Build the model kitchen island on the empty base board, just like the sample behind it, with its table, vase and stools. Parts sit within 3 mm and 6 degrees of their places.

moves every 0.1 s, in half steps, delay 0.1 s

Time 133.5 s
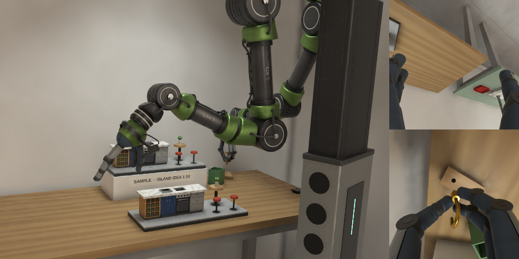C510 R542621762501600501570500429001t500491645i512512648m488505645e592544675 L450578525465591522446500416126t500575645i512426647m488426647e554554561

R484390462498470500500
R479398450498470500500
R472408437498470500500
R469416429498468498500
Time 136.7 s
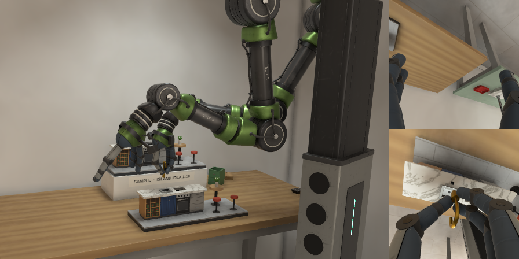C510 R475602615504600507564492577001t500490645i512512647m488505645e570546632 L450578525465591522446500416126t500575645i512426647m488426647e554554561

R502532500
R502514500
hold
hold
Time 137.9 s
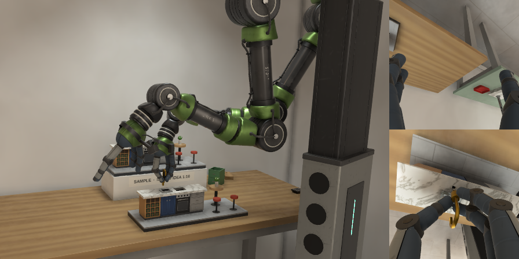C510 R475608615503600506563493577001t500490645i512512647m488505645e570546632 L450578525465591522446500416126t500575645i512426647m488426647e554554561

R506510503504484500500
R506514503504482500500
R504514502502486500500
R504514500
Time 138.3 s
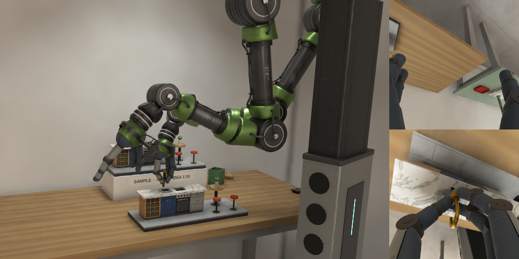C510 R475610616503600508557492582001t500490645i512512647m488505645e570546632 L450578525465591522446500416126t500575645i512426647m488426647e554554561

R504514500
R504514500
R504512500
R504510500
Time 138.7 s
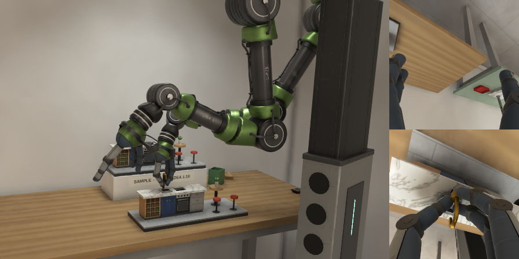C510 R475612616502600508555492583001t500490645i512512647m488505645e569545632 L450578525465591522446500416126t500575645i512426647m488426647e554554561

hold
R506506501500500500500
hold
hold
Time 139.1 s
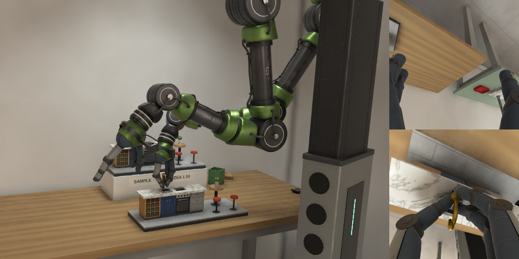C510 R475613616502600508555492583001t500490645i512511647m488505645e569545632 L450578525465591522446500416126t500575645i512426647m488426647e554554561

R506500501
R506494501
R506488501
R504482500
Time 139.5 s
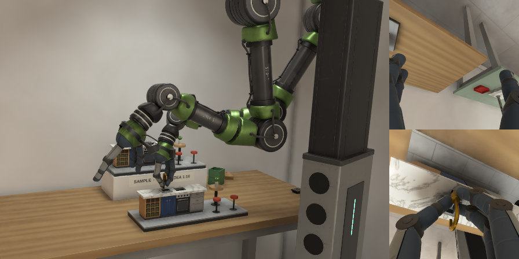C510 R475612616502600508555492583001t500490645i512511647m488505645e569545632 L450578525465591522446500416126t500575645i512426647m488426647e554554561

R502480500
R502482500
hold
R504492500
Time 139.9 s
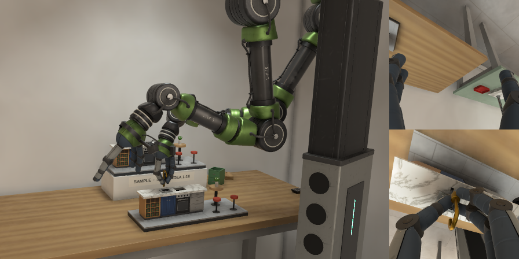C510 R475610616502600508555492583001t500490645i512511647m488505645e570546632 L450578525465591522446500416126t500575645i512426647m488426647e554554561

hold
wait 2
R500504500500498504500
R500510500499498508500
R500514500497498510500
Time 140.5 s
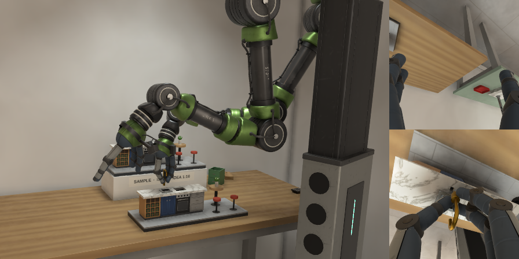C510 R475609616502600508555492583001t500490645i512511647m488505645e570546632 L450578525465591522446500416126t500575645i512426647m488426647e554554561

R502514500
R502512500497500506500
R502510500
R502510500500500502500
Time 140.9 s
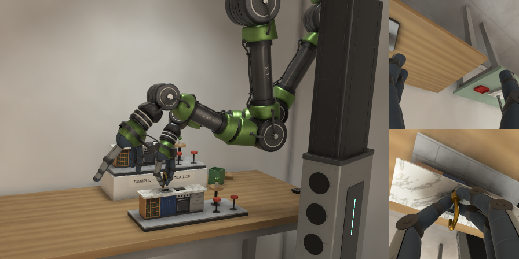C510 R475612616498600507555496583001t500490645i512511647m488505645e572547632 L450578525465591522446500416126t500575645i512426647m488426647e554554561

R502508500
hold
hold
hold
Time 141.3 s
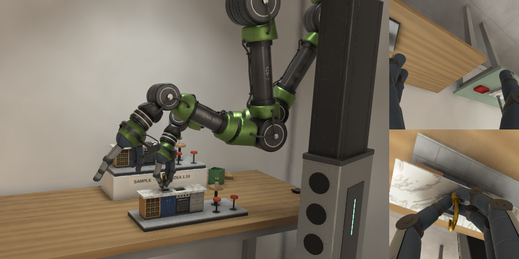C510 R475613616497600507555496583001t500490645i512511647m488505645e572547632 L450578525465591522446500416126t500575645i512426647m488426647e554554561

R504498500
R504494500
R504488500
R504482500
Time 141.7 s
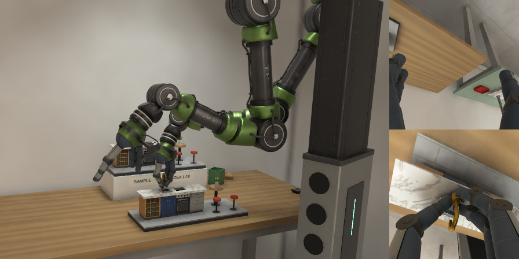C510 R475613616497600507555496583001t500490645i512511647m488505645e572547632 L450578525465591522446500416126t500575645i512426647m488426647e554554560

R504480500
R504482500
hold
hold
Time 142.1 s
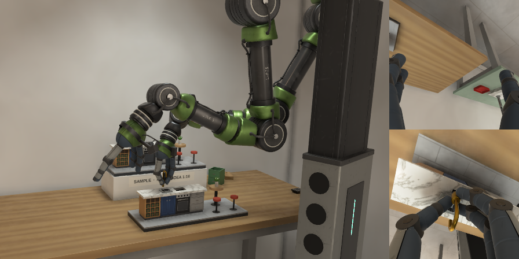C510 R475610616497600507555496584001t500490645i512511647m488505645e572547632 L450578525465591522446500416126t500575645i512426647m488426647e554554561

hold
R504504498
R504508496500498500500
R506512497
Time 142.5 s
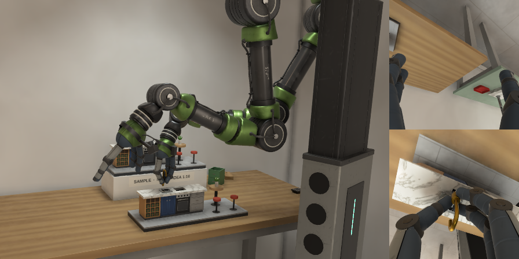C510 R475610616497600507555496584001t500490645i512511647m488505645e572547632 L450578525465591522446500416126t500575645i512426647m488426647e554554561

R504514496
R504514498
R504512500
R502508500
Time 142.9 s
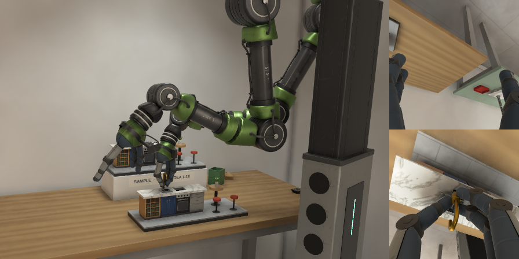C510 R475613615497600507554496584001t500490645i512511647m488505645e572547632 L450578525465591522446500416126t500575645i512426647m488426647e554554561

hold
hold
hold
R504496500
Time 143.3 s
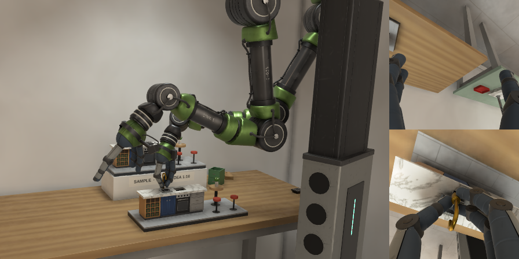C510 R475613615497600507554496584001t500490645i512511647m488505645e572547632 L450578525465591522446500416126t500575645i512426647m488426647e554554561

R506492501
R504486500
R504482500
R502482500
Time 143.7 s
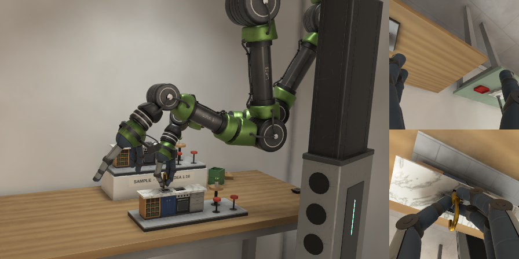C510 R475612615497600507554496584001t500490645i512511647m488505645e572547632 L450578525465591522446500416126t500575645i512426647m488426647e554554561

R504484500
R502488500
hold
hold
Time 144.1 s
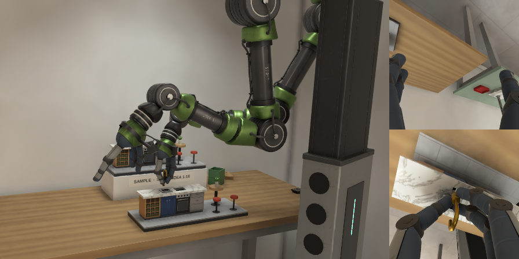C510 R475610615497600507554496584001t500490645i512511647m488505645e573547632 L450578525465591522446500416126t500575645i512426647m488426647e554554561

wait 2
R504504500
R504510502500500502500
R504514502
R504514502
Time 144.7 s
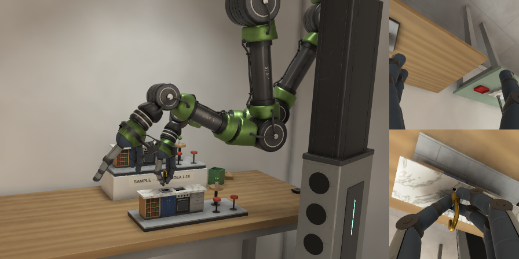C510 R475610615497600507554496584001t500490645i512511647m488505645e573547632 L450578525465591522446500416126t500575645i512426647m488426647e554554561

R502514502
R502512500
R502508500
hold
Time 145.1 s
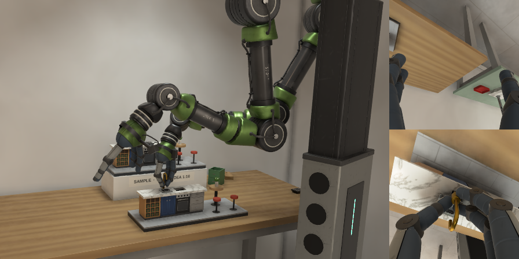C510 R475613616496600507554496584001t500490645i512511647m488505645e573547632 L450578525465591522446500416126t500575645i512426647m488426647e554554561

hold
R504498500
R504492500
R504488500
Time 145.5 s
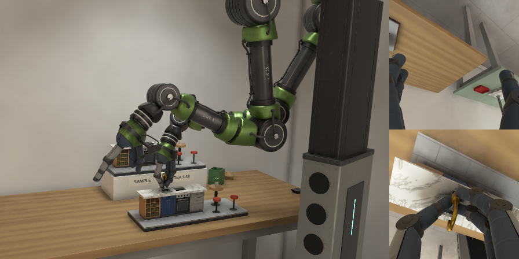C510 R475613616496600507554496584001t500490645i512511647m488505645e573547632 L450578525465591522446500416126t500575645i512426647m488426647e554554561

R504482500
R504482500
R504482500
hold
